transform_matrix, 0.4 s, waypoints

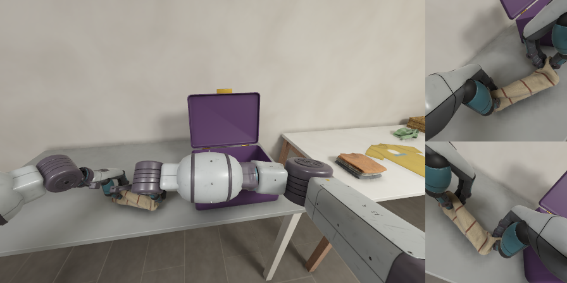R 694 146 862, 2 4 -100, 100 -3 1, 0, tips 19 52 150, 30 68 153, 6 67 152. L 732 312 862, 0 -3 -100, -95 31 -1, 0, tips 22 -54 150, 30 -71 154, 6 -68 152. Base. Head -8 30. Camera 236 -12 1381, 86 -12 -50, -14 -99 0
right matrix: 0.025 1.000 0.015 0.694 0.999 -0.025 0.045 0.146 0.045 0.014 -0.999 0.862; gripper: 0.000; thumb: 0.019 0.052 0.150; index: 0.030 0.068 0.153; middle: 0.006 0.067 0.152
left matrix: -0.309 -0.951 -0.003 0.732 -0.951 0.309 -0.033 0.312 0.032 -0.008 -0.999 0.862; gripper: 0.000; thumb: 0.022 -0.054 0.150; index: 0.030 -0.071 0.154; middle: 0.006 -0.068 0.152
base: 0.000 0.000 0.000
head: -0.138 0.524

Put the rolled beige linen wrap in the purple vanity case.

right matrix: 0.025 1.000 0.015 0.695 0.999 -0.025 0.045 0.145 0.045 0.014 -0.999 0.873; thumb: 0.024 0.069 0.143; index: 0.029 0.056 0.148; middle: 0.007 0.064 0.150
left matrix: -0.309 -0.951 -0.003 0.732 -0.951 0.309 -0.033 0.312 0.032 -0.008 -0.999 0.875; thumb: 0.024 -0.070 0.144; index: 0.029 -0.057 0.149; middle: 0.006 -0.064 0.151
head: -0.140 0.524
